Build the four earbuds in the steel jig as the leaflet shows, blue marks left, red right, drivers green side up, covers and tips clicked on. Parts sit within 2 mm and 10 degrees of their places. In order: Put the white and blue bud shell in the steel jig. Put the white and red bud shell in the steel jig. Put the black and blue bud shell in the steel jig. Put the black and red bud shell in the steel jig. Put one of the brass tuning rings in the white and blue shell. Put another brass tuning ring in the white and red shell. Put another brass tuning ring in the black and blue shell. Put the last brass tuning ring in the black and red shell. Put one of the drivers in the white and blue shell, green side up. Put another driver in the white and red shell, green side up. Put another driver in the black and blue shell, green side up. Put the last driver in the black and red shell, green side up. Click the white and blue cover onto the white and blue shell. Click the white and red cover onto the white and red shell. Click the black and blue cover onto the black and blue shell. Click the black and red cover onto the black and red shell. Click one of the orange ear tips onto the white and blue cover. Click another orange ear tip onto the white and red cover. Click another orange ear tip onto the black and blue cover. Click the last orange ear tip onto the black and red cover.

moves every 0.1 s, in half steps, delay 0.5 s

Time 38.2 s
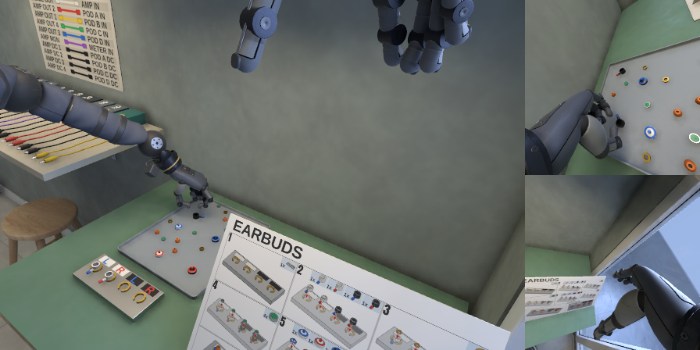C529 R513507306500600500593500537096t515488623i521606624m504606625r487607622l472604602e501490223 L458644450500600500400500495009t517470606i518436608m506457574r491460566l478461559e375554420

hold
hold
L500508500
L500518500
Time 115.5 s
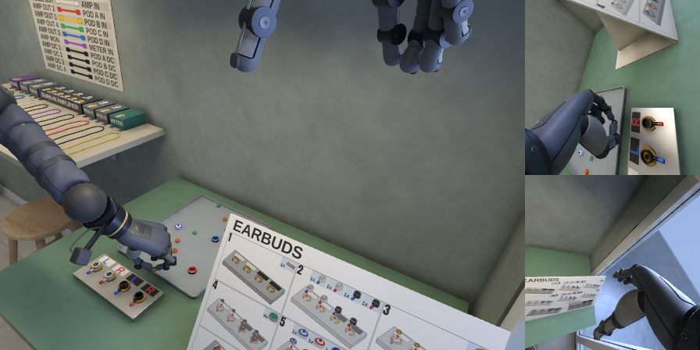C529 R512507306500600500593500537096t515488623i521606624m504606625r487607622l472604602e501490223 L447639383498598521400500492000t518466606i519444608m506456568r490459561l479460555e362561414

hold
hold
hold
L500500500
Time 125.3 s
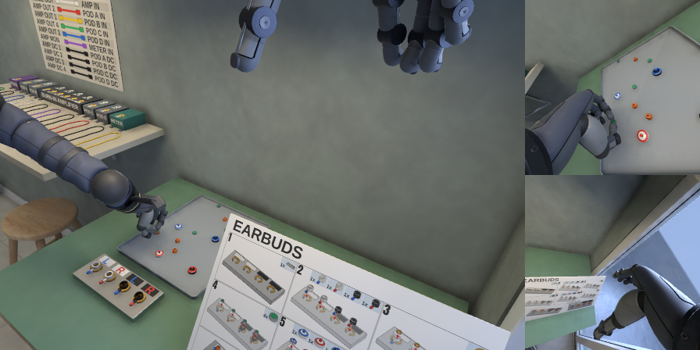C529 R512507306500600500593500537096t515488623i521606624m504606625r487607622l472604602e501490223 L436642419500600500472500404001t518466606i519443608m507456568r490459561l478460555e358560413

L448500447498466501500
L451500450499470503500
L458504455501478502500
L470510467500486500500
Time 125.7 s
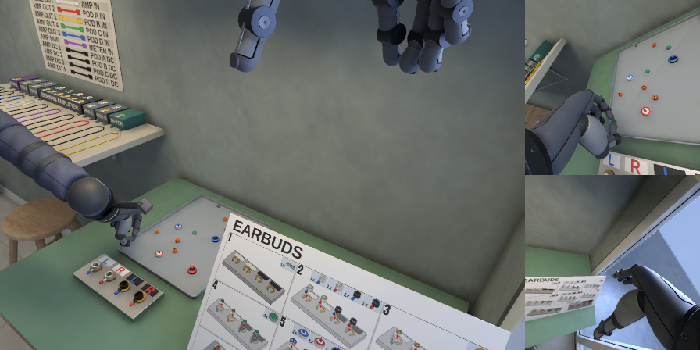C529 R512507306500600500593500537096t515488623i521606624m504606625r487607622l472604602e501490223 L424640406500600500500500400001t518466606i519443608m507456568r490459561l478460555e353564408

L483514481500490500500
L492510493
L497506499498498501500
hold
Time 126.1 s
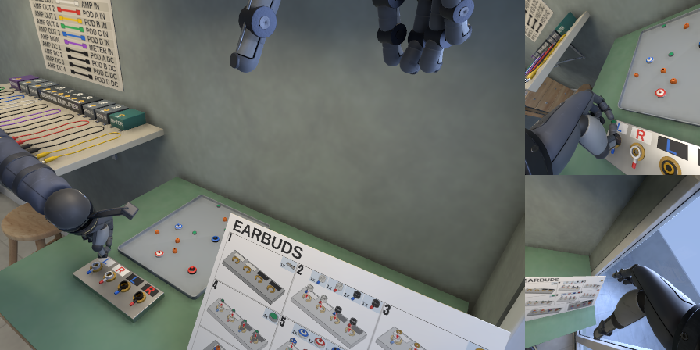C529 R512507306500600500593500537096t515488623i521606624m504606625r487607622l472604602e501490223 L414640395500600500523500403001t518466606i519443608m507456568r490459561l478460555e350569404

hold
L500500500
hold
hold
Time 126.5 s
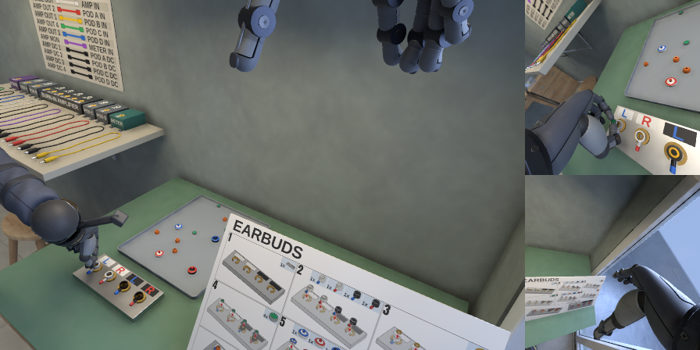C529 R512507306500600500593500537096t515488623i521606624m504606625r487607622l472604602e501490223 L410642392500600501529500404001t518466606i519443608m507456568r490459561l478460555e349571401

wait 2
L500506500
L500514500
L499514498
L499510498
L500506500
L500504500
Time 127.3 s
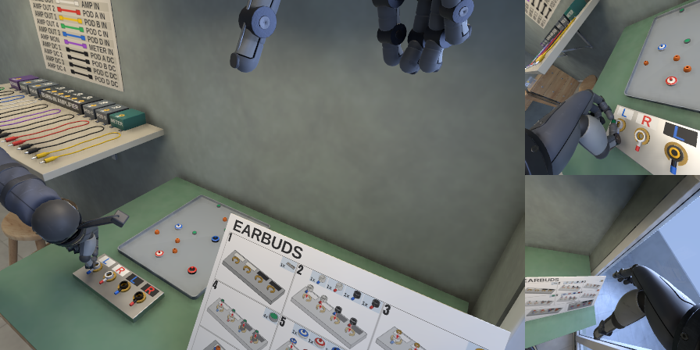C529 R512507306500600500593500537096t515488623i521606624m504606625r487607622l472604602e501490223 L410642392500600500529500404001t518466606i519443608m507456568r490459561l478460555e349571401

L500504500
L500504500
L500504500
L500504500
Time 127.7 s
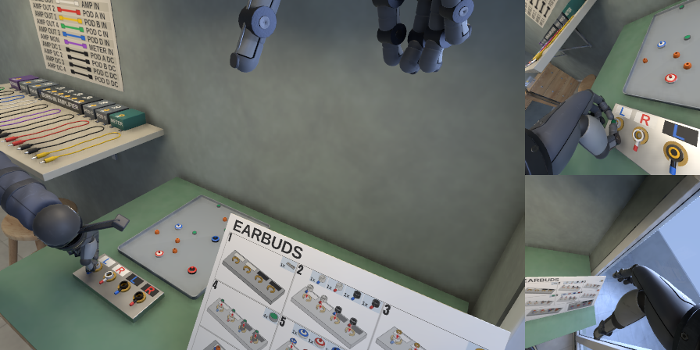C529 R512507306500600500593500537096t515488623i521606624m504606625r487607622l472604602e501490223 L410645392500600500529500404001t518466606i519443608m507456568r490459561l478460555e349572400

hold
hold
hold
hold
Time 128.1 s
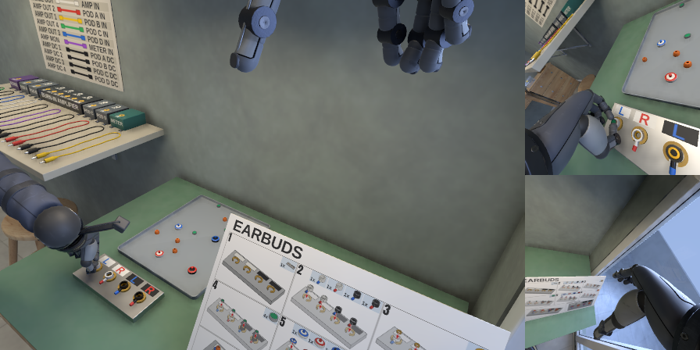C529 R512507306500600500593500537096t515488623i521606624m504606625r487607622l472604602e501490223 L410646392500600500529500404001t518466606i519443608m507456568r490459561l478460555e349573400

hold
Lt500499500
L500498500t500500499i500501500
Lt500502500i500498500
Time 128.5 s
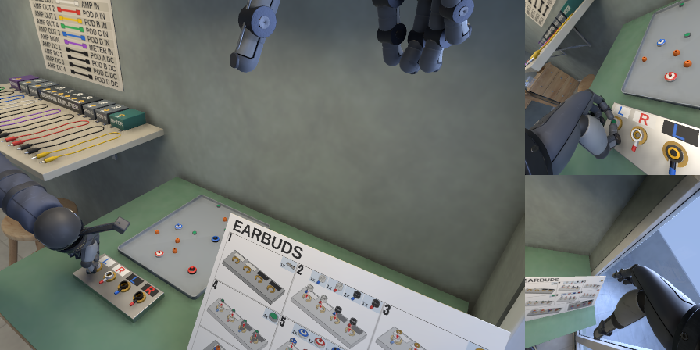C529 R512507306500600500593500537096t515488623i521606624m504606625r487607622l472604602e501490223 L410646392500600500529500404001t518466606i519443607m507456568r490459561l478460555e349573400

Lt500503501i500497500
Lt500503500i499495500m500500501r500500501
Lt500501500m500500502r500500502l500500502
Lm500500504l500501503
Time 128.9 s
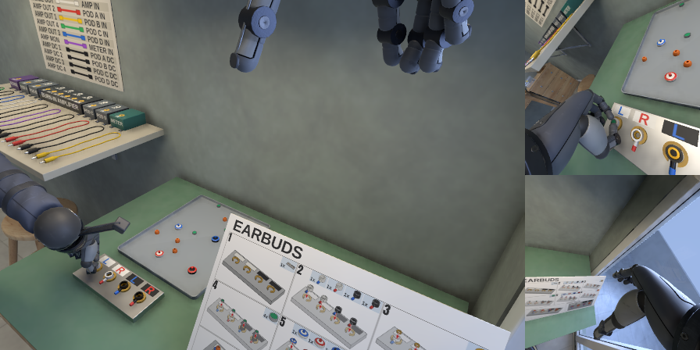C529 R512507306500600500593500537096t515488623i521606624m504606625r487607622l472604602e501490223 L410646392500600500529500404001t518466606i519443607m507456568r490459561l478460555e349573400

Lm500501503r500500502
L500498500m500500502r500500502l501501503
L500486500m500500502r500500502
L506472504r500500502
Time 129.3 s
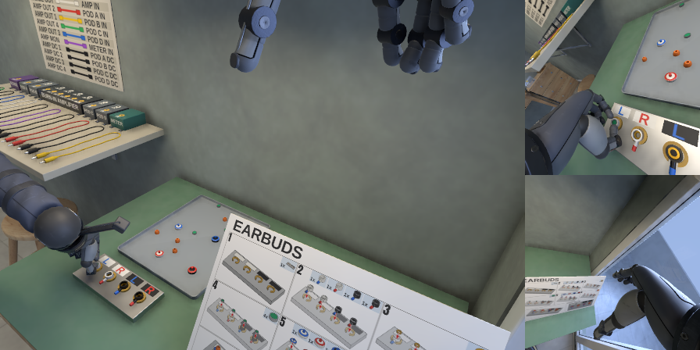C529 R512507306500600500593500537096t515488623i521606624m504606625r487607622l472604602e501490223 L410646392500600500529500404006t517469606i518439607m507456569r490459562l478460555e349573400

L523470518502502499500e516490517
L547476536500504500500m500499501
L566490554500506500500
L579498563500508500500
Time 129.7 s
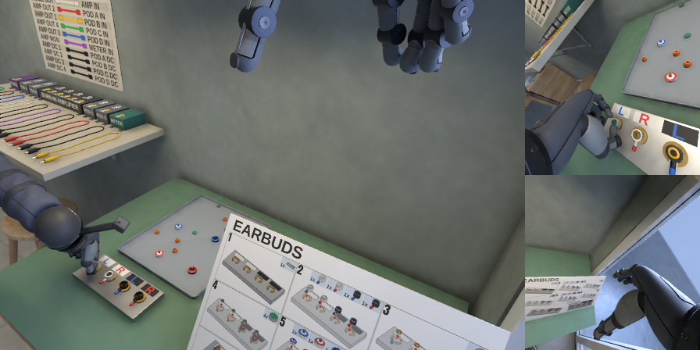C529 R512507306500600500593500537096t515488623i521606624m504606625r487607622l472604602e501490223 L410645392500600500529500404006t518468606i518438608m507457572r490459565l479461559e349572400

L584504565500508500500
L586504565500510500500
L584504565500510500500e556516508
L584506565502510499500e559514509
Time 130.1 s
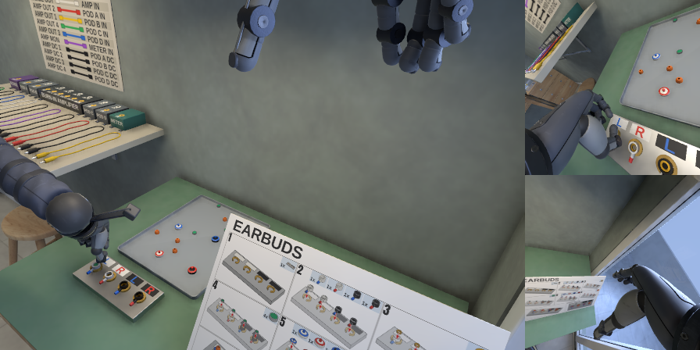C529 R512507306500600500593500537096t515488623i521606624m504606625r487607622l472604602e501490223 L419640399500600500527500404006t518468606i518438608m507456574r490459566l479461560e354572404

L583506568502510499500
L581506564499508498500
L571506556499506498500
L556510543502506499500
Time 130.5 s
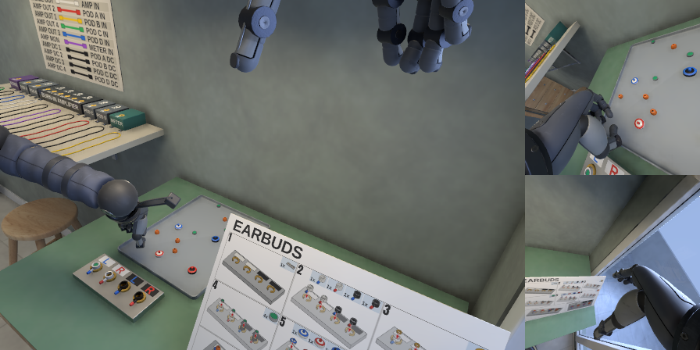C529 R512506306500600500593500537096t515488623i521606624m504606625r487607622l472604602e501490223 L437641413499600499520500402006t518468606i518438608m507456574r490459566l479461560e365577405

L537514529
L521516517
L508512507
L503506501
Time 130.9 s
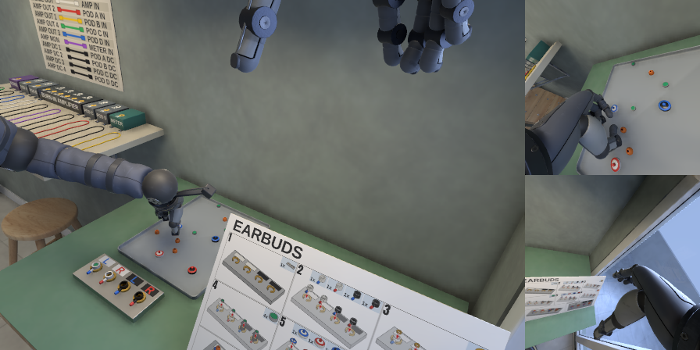C529 R513507306500600500593500537096t515488623i521606624m504606625r487607622l472604602e501490223 L455642427500600499514499401006t518468606i518438608m507456574r490459566l479461560e378580405

hold
hold
hold
hold
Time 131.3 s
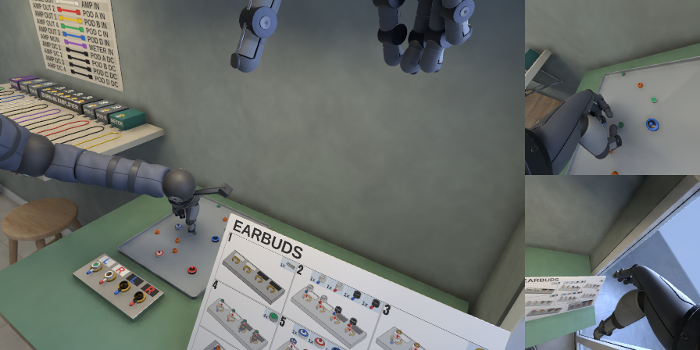C529 R513507306500600500593500537096t515488623i521606624m504606625r487607622l472604602e501490223 L460645431500600500513500401006t518468606i518438608m507456574r490459566l479461560e383582404

hold
L499508498
L498516496500502500500
L498524496
L499526498
L500522500
L500516500
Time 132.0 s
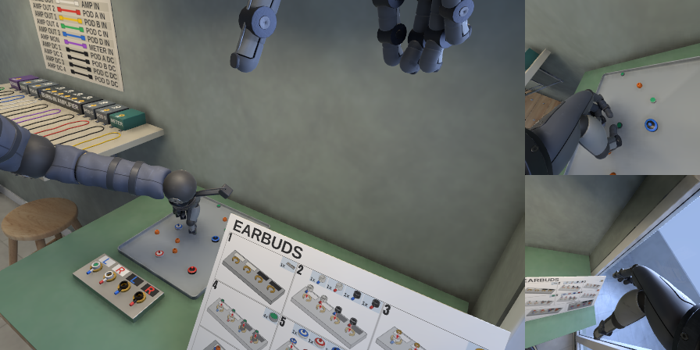C529 R512507306500600500593500537096t515488623i521606624m504606625r487607622l472604602e501490223 L460646431500600500513500401006t518468606i518438608m507456574r490459566l479461560e384582404

L500508500
L500504500
hold
hold
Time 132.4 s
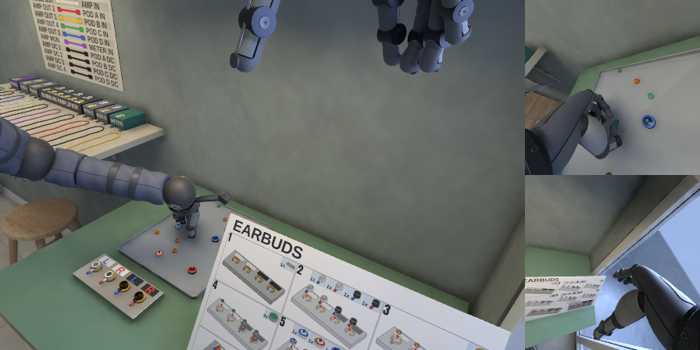C529 R512507306500600500593500537096t515488623i521606624m504606625r487607622l472604602e501490223 L460651431500600500512500401006t518468606i518438608m507456574r490459566l479461560e384584402

Li500499501
hold
Lt500496500i500503501
L500500500i500504501
